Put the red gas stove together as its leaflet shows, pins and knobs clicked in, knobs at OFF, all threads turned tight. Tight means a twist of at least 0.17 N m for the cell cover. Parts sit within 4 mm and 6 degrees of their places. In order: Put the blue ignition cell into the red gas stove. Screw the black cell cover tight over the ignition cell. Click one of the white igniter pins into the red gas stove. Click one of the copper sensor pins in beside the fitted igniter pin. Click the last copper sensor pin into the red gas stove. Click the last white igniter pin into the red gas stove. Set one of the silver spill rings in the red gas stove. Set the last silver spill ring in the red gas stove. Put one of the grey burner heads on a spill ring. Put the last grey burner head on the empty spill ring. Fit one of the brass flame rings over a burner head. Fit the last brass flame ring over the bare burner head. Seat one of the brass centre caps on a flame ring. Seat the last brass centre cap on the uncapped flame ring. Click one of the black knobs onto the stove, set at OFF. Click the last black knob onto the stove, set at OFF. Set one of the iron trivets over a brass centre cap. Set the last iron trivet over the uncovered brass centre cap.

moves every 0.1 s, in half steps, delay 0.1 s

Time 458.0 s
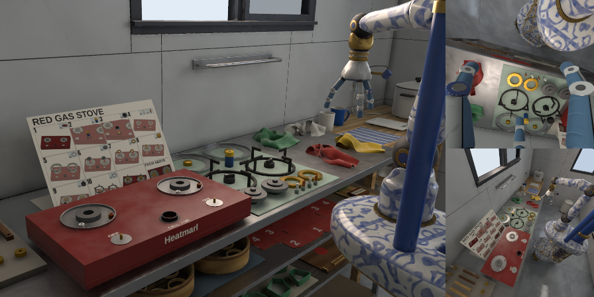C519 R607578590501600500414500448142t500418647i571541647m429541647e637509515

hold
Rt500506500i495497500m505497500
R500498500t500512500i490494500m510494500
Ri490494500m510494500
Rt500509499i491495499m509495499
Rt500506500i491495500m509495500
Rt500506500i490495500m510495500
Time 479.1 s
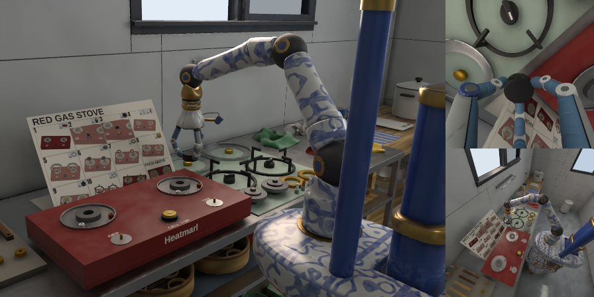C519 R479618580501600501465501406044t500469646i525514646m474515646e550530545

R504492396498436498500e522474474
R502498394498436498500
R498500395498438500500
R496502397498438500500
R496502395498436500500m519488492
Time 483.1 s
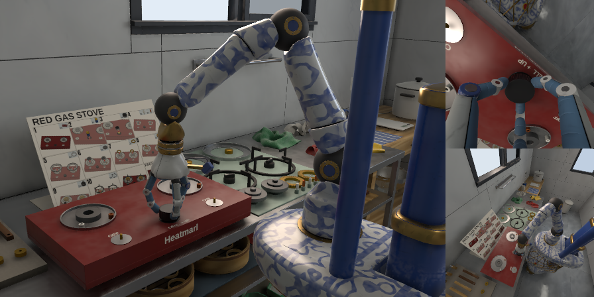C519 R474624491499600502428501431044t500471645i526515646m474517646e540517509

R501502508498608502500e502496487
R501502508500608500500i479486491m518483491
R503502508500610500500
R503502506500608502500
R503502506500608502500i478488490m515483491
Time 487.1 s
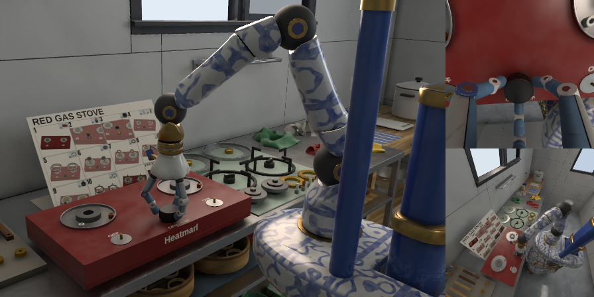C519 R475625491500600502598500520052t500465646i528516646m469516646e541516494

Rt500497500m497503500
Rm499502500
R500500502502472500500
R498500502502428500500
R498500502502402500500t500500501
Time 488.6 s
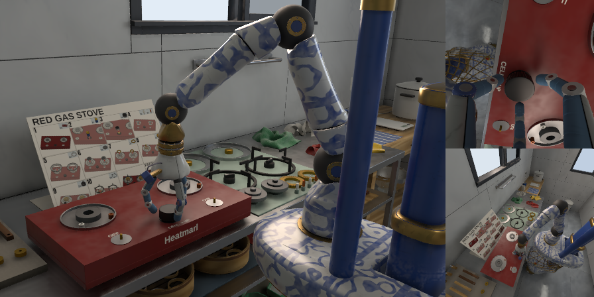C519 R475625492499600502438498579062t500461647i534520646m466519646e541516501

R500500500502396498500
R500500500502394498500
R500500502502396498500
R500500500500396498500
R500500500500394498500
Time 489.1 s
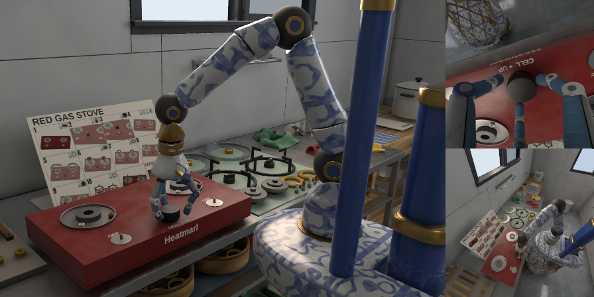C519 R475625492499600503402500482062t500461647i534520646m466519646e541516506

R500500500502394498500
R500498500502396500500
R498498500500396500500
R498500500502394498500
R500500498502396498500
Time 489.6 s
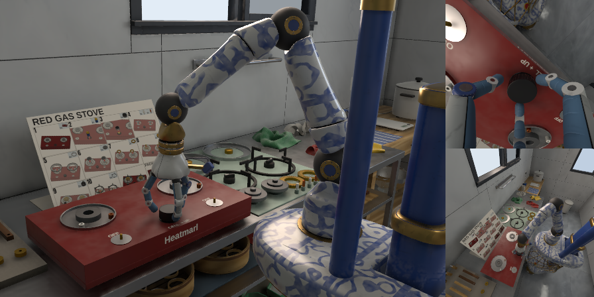C519 R474625492499600502462502408062t500461647i534520646m466519646e540518511

R500500498502396498500
R500500500502396498500
R500500500500394498500e494512538
R500500498500394500500
R500500498500396500500
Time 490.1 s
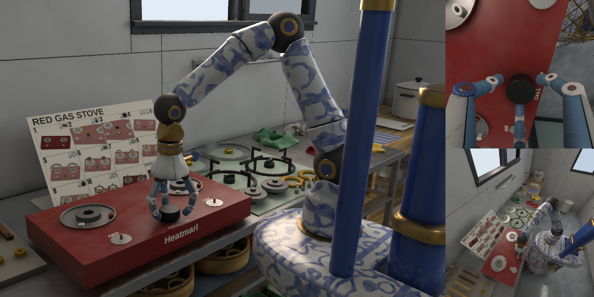C519 R474625492500600502557502418062t500461647i534520646m466519646e538520519

R502500498502396498500
R502500500502396498500
R502500498500396500500
R502500498500396500500
R500500500500422500500
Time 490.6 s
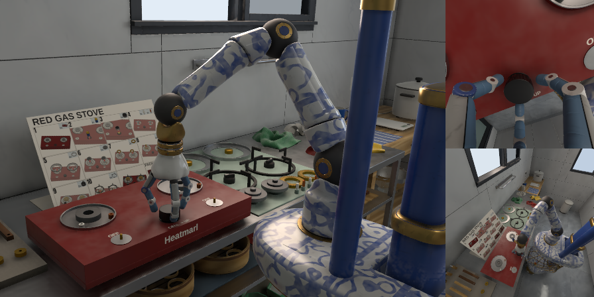C519 R474625492499600502600501502062t500461647i534520646m466519646e536526530

R500500500500466500500
hold
hold
Rt500501500
Rt500505500i496498501m504498501
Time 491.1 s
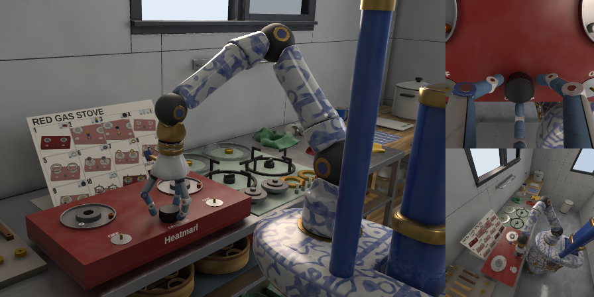C519 R474625492499600502596500527062t500461647i534520646m466519646e536527531

hold
Rt500505500i496498500m504498500
Rt500505500i495497500m505497500
Rt500505500i495497500m505497500
Rt500501500m505497500
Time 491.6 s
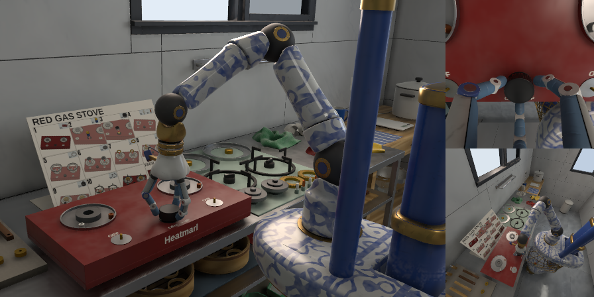C519 R474625492499600502596501527049t500467647i528517647m472516647e536527531

Ri495497500m505497500
Rt500506498i494497498m505497498
Rt500513496i486492495m513493495
Rt500520493i479488490m521488490
R500498500500526500500t500520493i478487489m522487489
R500498502500570500500
R500498502500596500500
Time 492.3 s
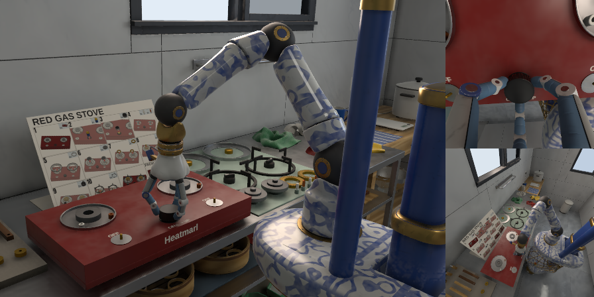C519 R474625492499600502600501503044t500469647i526515646m474515646e536525528

R500498502498604500500
R499498504498606502500
R499498504500606502500
R501498504500606500500
R501498504500606500500
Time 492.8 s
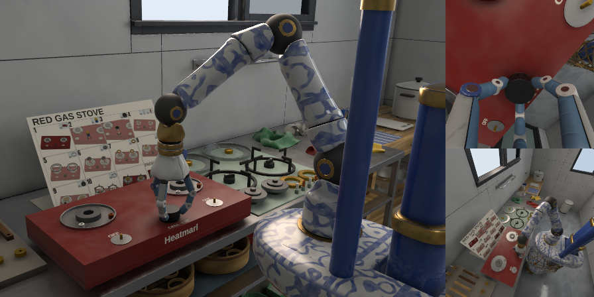C519 R474625492499600502558502418044t500470646i525516646m474515647e538520518

R501498506500606502500
R501498506500604502500
R501498506498606502500
R501498506498606502500
R501498506500606502500t500516494m522484489
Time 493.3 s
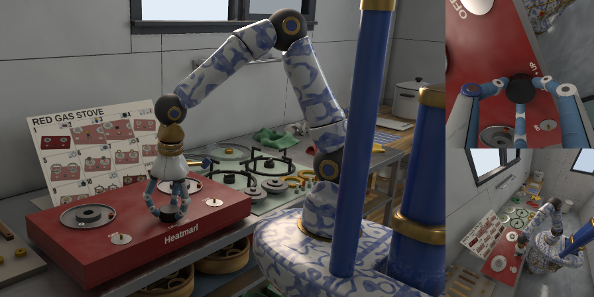C519 R474625492499600502463501407044t500472646i526517646m474517647e540517510

R501498504500606500500
R501498504498604502500
R501498506500606502500
R503498506500606502500
R501498506500606502500
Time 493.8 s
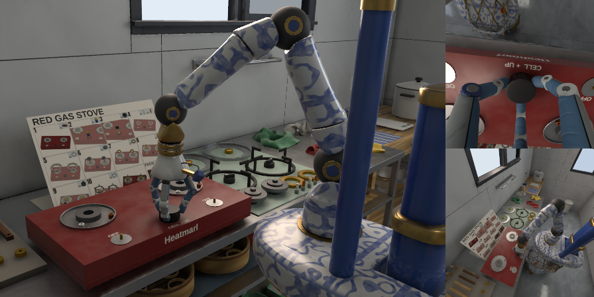C519 R474625491499600502402500480044t500471646i528516646m476517646e540516505

R503498506500606502500i476488490m519483489
R503498504498606502500
R501498504498604502500
R501498506500606502500i474488489
R501498504500606502500
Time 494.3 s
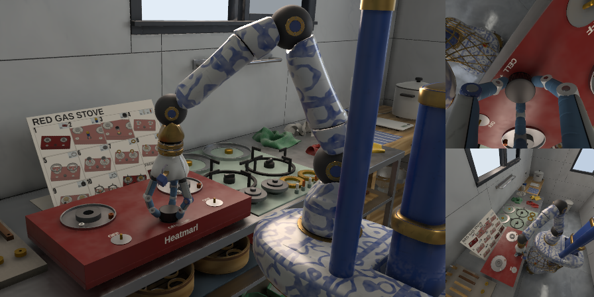C519 R474625491500600501430499572044t500470647i528515647m476515646e541516500

R503498504500604502500
R503498504500606502500t500518493i476490489
R501498504500606502500
R501498504500604502500e501500494
R501498504500604502500
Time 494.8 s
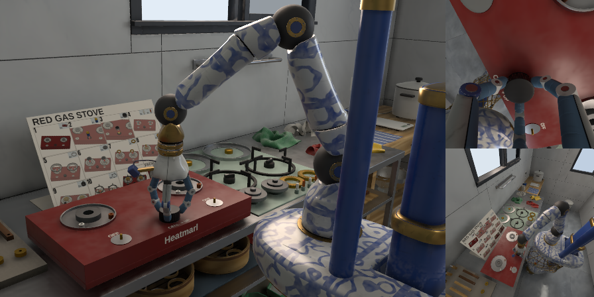C519 R474625491499600501521499598044t500469647i526515646m474514646e541516497

R501498504500606502500
R501498504500606502500i479489490
R501498504500604502500
R501498504500604502500
R499498504500578500500i481488491m523488489
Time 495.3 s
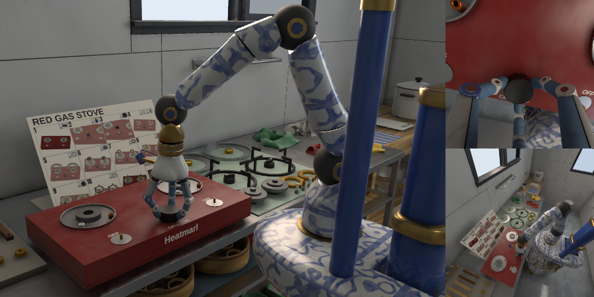C519 R474625491499600502590500544044t500469647i524516646m472513646e541516495

R499498504500534500500
R499498504502508500500
hold
R500500500500500500500
hold
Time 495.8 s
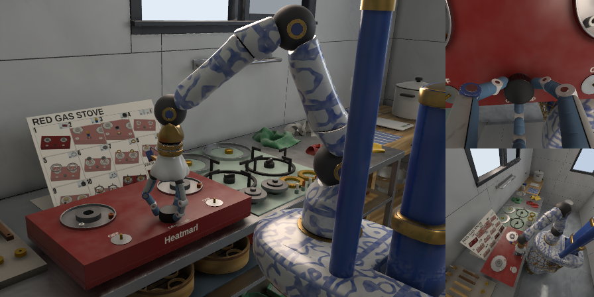C519 R474625491499600502598500520044t500470646i524516646m473514646e541516493

hold
hold
Ri481486490m524488489
R500500500500500500500
hold
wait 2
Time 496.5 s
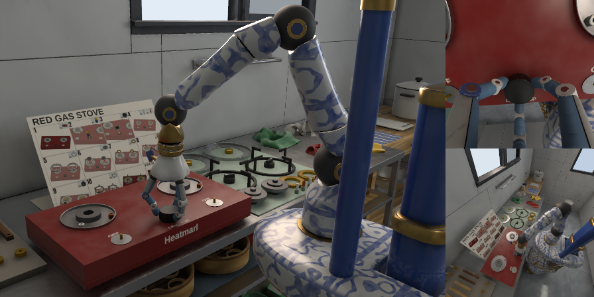C519 R474625491499600501598500520044t500470646i525515646m473515646e541516493

Rt500512496i487491494m516491494
Rt500503499i497498499m504498499
Rt500499500i501500500m499500500
Rt500499500i501500500m499501500
Rt500498500i501501500m499501500
Rt500498500i502501500m498501500
Rt500493500i507504500m494503500
Ri507503500m494504500
Rm496503500
hold
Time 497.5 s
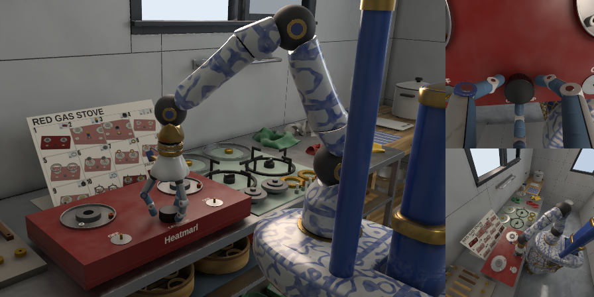C519 R474626491499600502598500520062t500461647i533520647m466519647e541516493

R500498502502486500500
R500498502502446500500
R501498504502410498500
R501498504502396498500
R500500500502394498500
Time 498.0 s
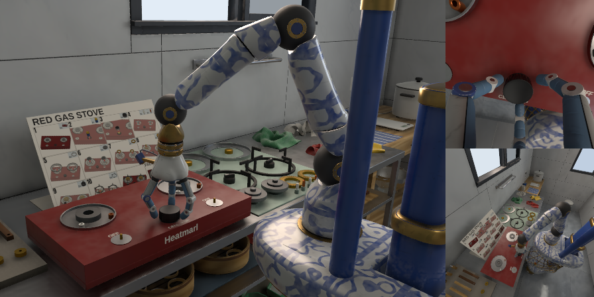C519 R474625492500600502572499570063t500460647i534520647m466519647e541516495

R502500500502396498500
R502500500500396498500
R500498502500394498500
R500500502502394498500
R500500500502396498500
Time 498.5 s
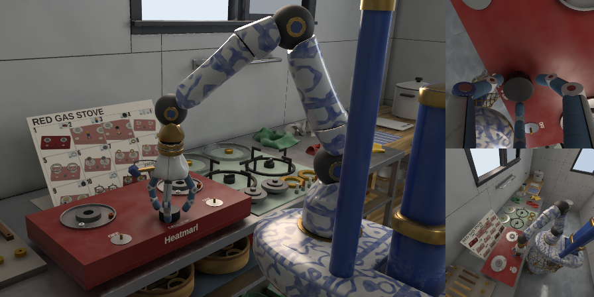C519 R475625492500600503481497598063t500460647i534520647m466520647e541516499

R500500500500396498500
R500500500500394498500
R502500502502396500500
R502498500502396500500
R500498500502396498500
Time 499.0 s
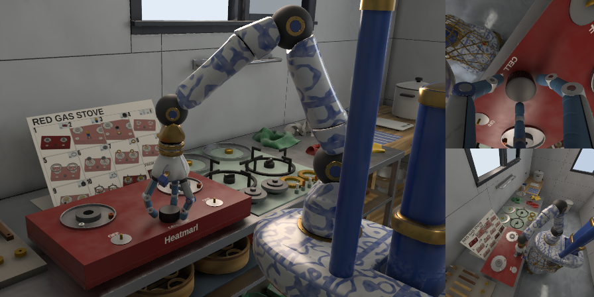C519 R475625492499600503408498538063t500460647i534520647m466520647e541516502

R498500500502394498500
R498500502502394498500
R500500502502394498500
R500500500500394498500
R500500500500396498500
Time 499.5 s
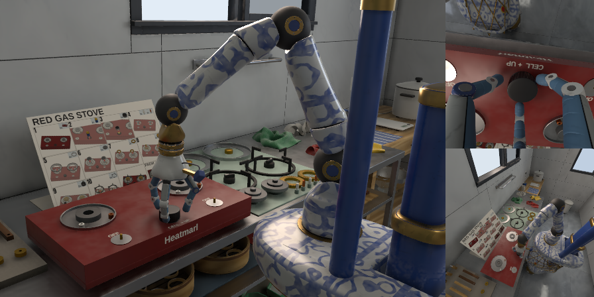C519 R474625492499600502418500443063t500460647i534520647m466520647e540517507

R500498500502396498500
R500500500502396498500
R500500498502396498500
R498500498502394500500
R500500500502396500500
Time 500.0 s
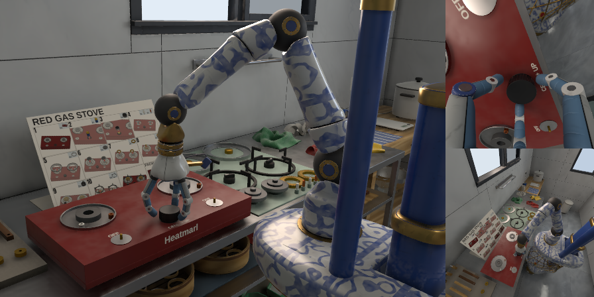C519 R474625492499600503503503400063t500460647i534520647m466520647e539518513

R502500500500396498500
R500498498500394498500
R500500498502396498500e493516538
R500500498502396500500
R500500500500396500500
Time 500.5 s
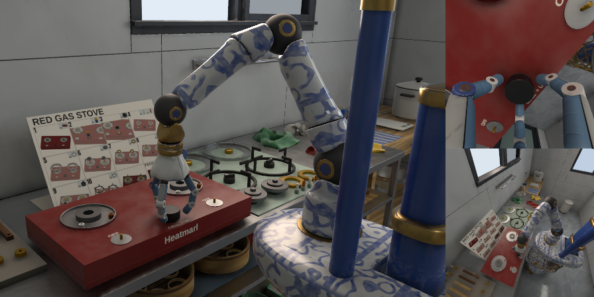C519 R474625492499600503585502448063t500460647i534520647m466520647e538522522

R502500500500394498500
R502500498500394498500
R500500498500410500500
R500500500500450500500
R502500500500484500500
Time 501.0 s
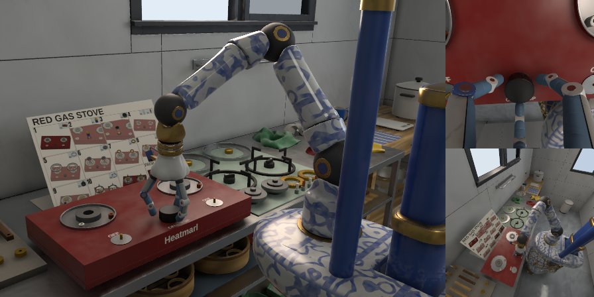C519 R474625492499600502596500526063t500460647i534520647m466520647e536527531

hold
hold
Rt500504500i497498500m504498500
Rt500505500i496497500m505498500
Rt500505500i496497500m505498500
Rt500505500i496497500m505497500
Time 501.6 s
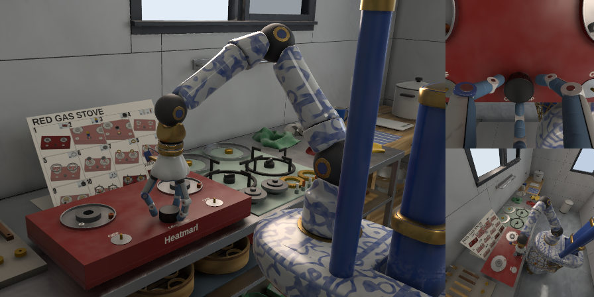C519 R474625492499600502596500527056t500464647i532518647m469518647e536527531

Rt500505500i495498500m504497500
Rt500502500i495498500m504497500
Rt500499500i495498500m504497500
Rt500502500i499499500m501499500
Rt500509497i491495496m509495496
Rt500517494i483490492m517490492
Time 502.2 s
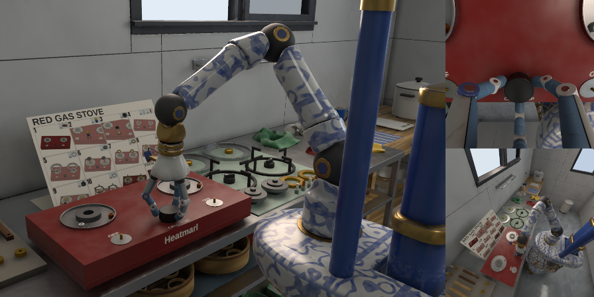C519 R474625492499600502596500527047t500467647i527515647m473515647e536527531

R500500500500514500500t500520492i478487489m523487489
R500498502500554500500t500519493m522488490
R498498502500592500500i479488490
R498498502500608502500
R499498504500610502500
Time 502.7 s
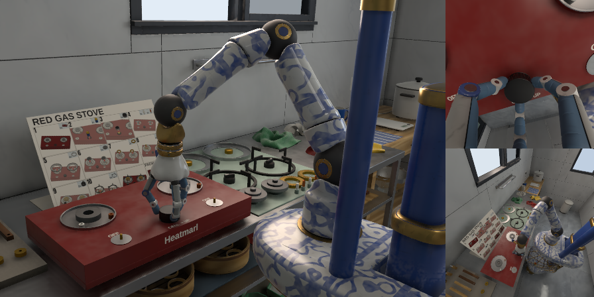C519 R474625491499600502596501470044t500469646i526515646m474515646e537523524

R501498504500610502500
R501498506498612500500
R501498506498610502500
R501498506500610502500
R501498506500612500500
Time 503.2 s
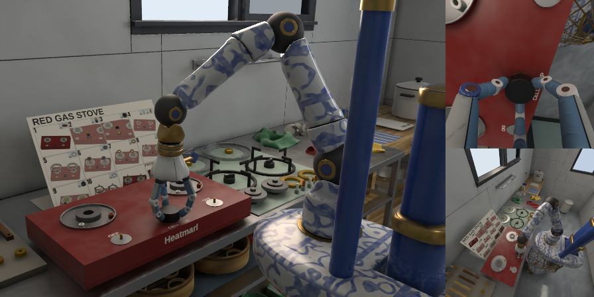C519 R474625492499600502524502403044t500470646i525516646m474516647e539519514

R501498506500610500500t500516494i480485490m522486489
R501498506500610502500
R503498506500610502500
R503498506500610502500
R503498506500610502500
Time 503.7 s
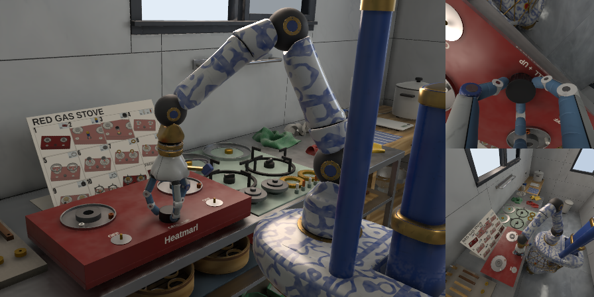C519 R474626492499600502429501430044t500471646i527516646m475517646e540517507

R503498506498610502500
R503498506498610502500
R503498504500610500500i477486490m520484489
R503498504500610500500
R503498504500610502500
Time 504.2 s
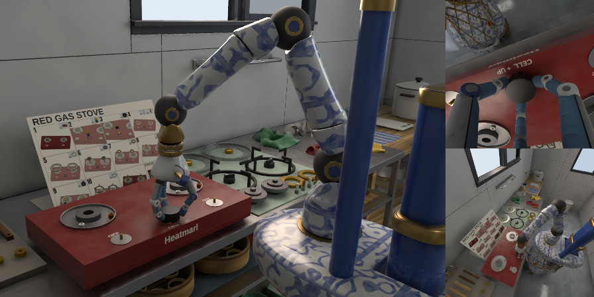C519 R474626492500600502403499525044t500470646i528515646m476516646e540516502

R503498504500610502500i476488490m518485490
R501498504500610502500
R501498504498610502500
R501498504500610502500
R501500504500610502500
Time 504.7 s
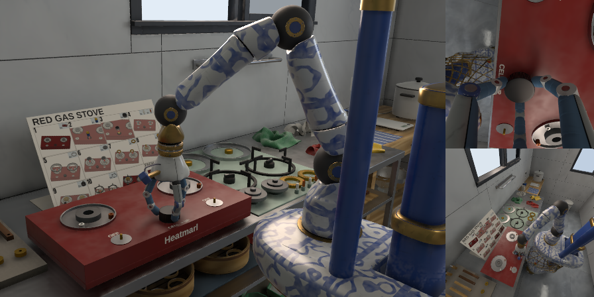C519 R474626491500600501462498593044t500469646i527514646m476514646e540516499

R501500504500610502500
R501498504500610502500
R498498502500610502500
R498498502500610502500
R499498504500610502500i480489491m522489490
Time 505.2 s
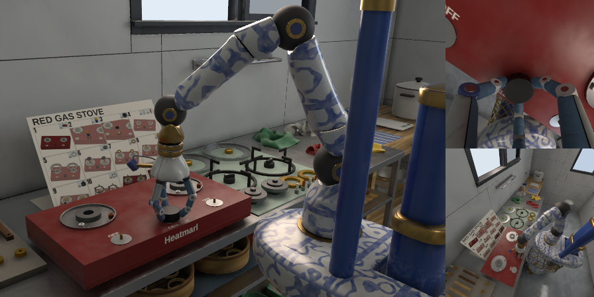C519 R474626491500600502568499574044t500468646i524515646m473513646e540516494

R499498504500602502500
R499498504500578502500
R499498504500556502500
R499500506502546502500e501500469
R500500500500500500500m520483489e500500500
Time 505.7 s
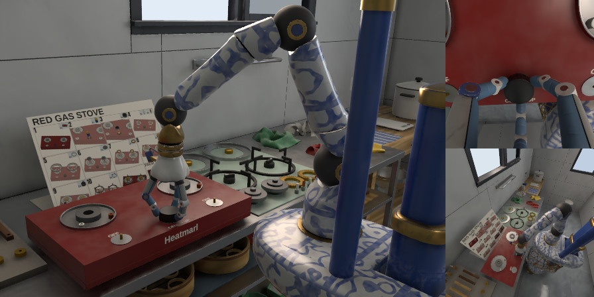C519 R474626491499600502599500515044t500469646i526511646m475518646e541516490

Ri478494491
hold
hold
hold
R500500500500502500500
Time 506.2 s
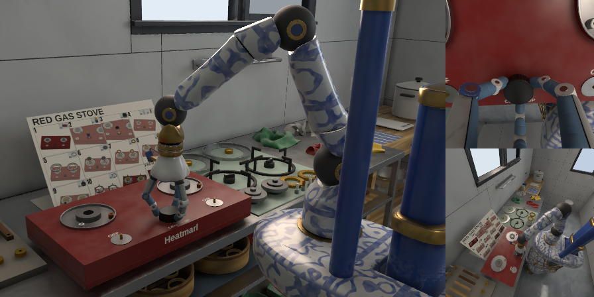C519 R474626491499600501598500522044t500469646i524513646m473516646e541516492

R500500500500520500500e501500484
R500500500500534500500e500502455
R500498500500526500500i479494491m521481489
Re503502481
Ri476496490m519479489
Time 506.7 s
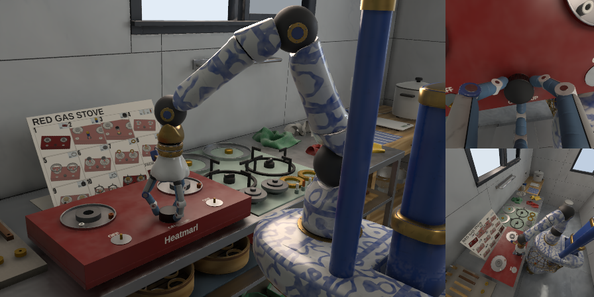C519 R475626491500600501600500506044t500469646i526512646m475518646e541516486

hold
Rt500513496i482497494m516487493
Rt500504499i494499498m505494498
Rt500499500i501500500m500501500
R500498502t500499500i501500500m499500500
Rt500498500i502501500m499501500
R500498500t500498500i502501500m499500500
Rt500494500i506504500m496502500
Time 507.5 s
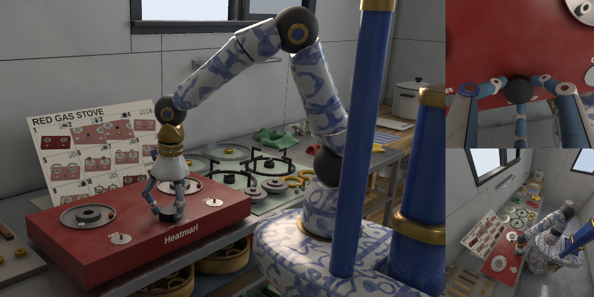C519 R474626491500600501600500505050t500467646i528513646m472520647e541516486

Rt500493500i506505500m493501500
Rt500495500i505505500
Rt500498500i503504500
Rm499499500
hold
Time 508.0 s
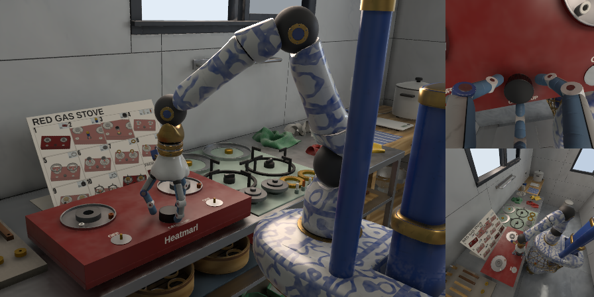C519 R474626491500600501600500505063t500460646i534519646m466520647e541516486

R500498500
R500496500
R500494500
R500488500
R500482500
R500478502
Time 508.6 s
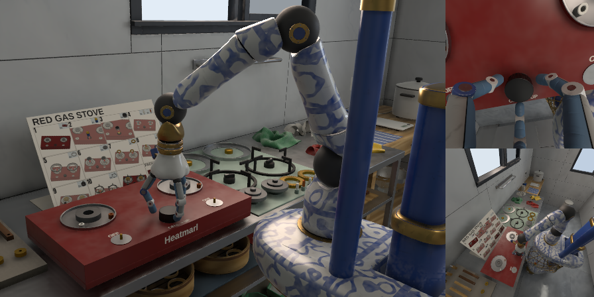C519 R474624491500600501600500505063t500460646i534519646m466520647e542516486

R500478502
R500486500
Re503500491
hold
hold
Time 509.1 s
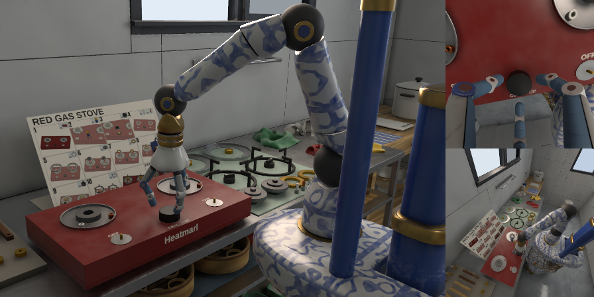C519 R474620491500600501600500505063t500460646i534519646m466520647e544515485

R507492507500494500500t500503500i498499500m503498500
R517486515502486500500t500508500i493496500m507496500
R534488531502478500500t500512500i490495500m511494500
R548492544500472500500t500512500i490495500m511494500
R565496558500468500500t500512500i490494500m511494500
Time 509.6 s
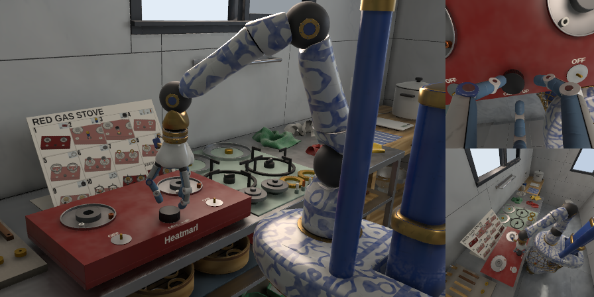C519 R480618496500600502598500518046t500469647i528516647m473516647e551513490

R575500566500468500500t500511500i490494500m510494500
R580504571500470498500t500503499i496498499m504497498
R580506573502470498500t500508497i489494496m511493495
R580506571502470498500t500502500i497499500m502499500
R580506571502470498500t500505499i494497498m506497498
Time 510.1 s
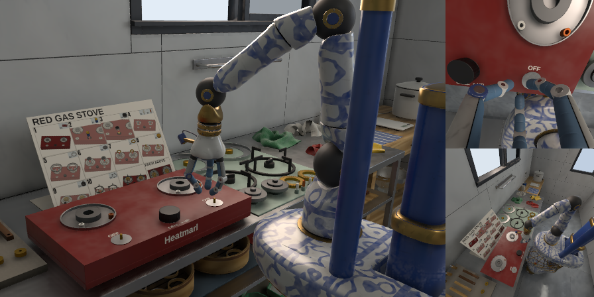C519 R500619515499600501589501546019t500482645i516509645m486508644e567509498

R580506571502470498500t500508497i489494495m510494495
R580506571502470498500t500499500i500500501m500500501
R580506573502470498500t500504499i495497498m505497498
R580506573502470498500t500494503i507504504m492505504e541502513
R580506573502470498500e537504514
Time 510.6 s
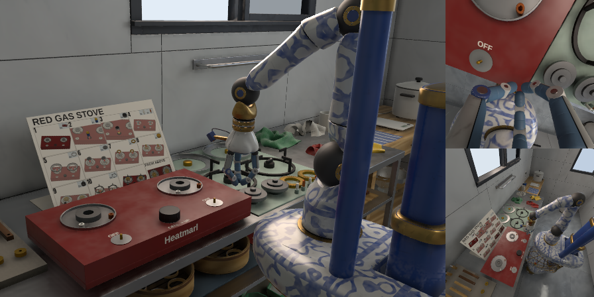C519 R522621534499600500572501569008t500486644i510506644m491505644e581509502

R580506573501470496500e528504509
R580506573501470496500e518504507
R580506575504470497500e509500506
R580506575504470497500e497498507
R580506575502470498500e479498510
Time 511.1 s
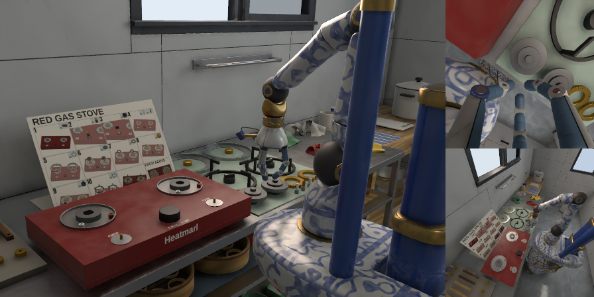C519 R544622553499600500550501587020t500482646i515509646m485509646e586510505

R579506577504470497500e485502521
R576508576504470497500e525510540
R566514563501474496500e550518550
R551518550501482496500
R528520530504490497500
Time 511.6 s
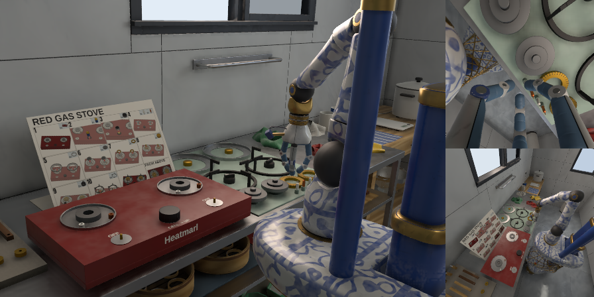C519 R564626571500600499526501597020t500482646i515509646m485509646e594514515

R510520512
R500512502
hold
hold
hold
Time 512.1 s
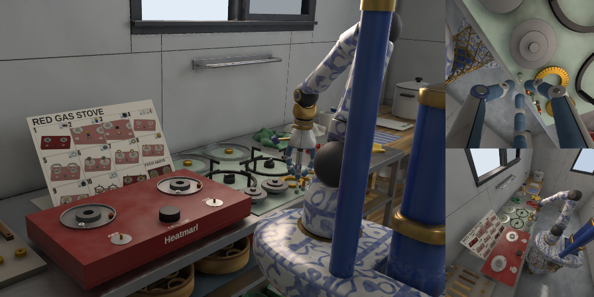C519 R566629573501600500523500597020t500482646i515509646m485509646e595515518

R502510502498500502500
R502522502
R502528502498500502500
R500528498
R500526498
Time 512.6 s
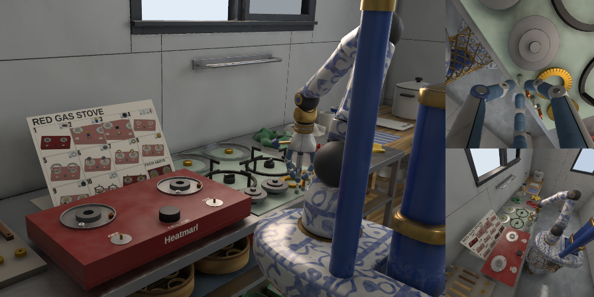C519 R566634574499600499523501597020t500482646i515509646m485509646e599517523

R500522500
R500516500
R500510500
R500504500
hold
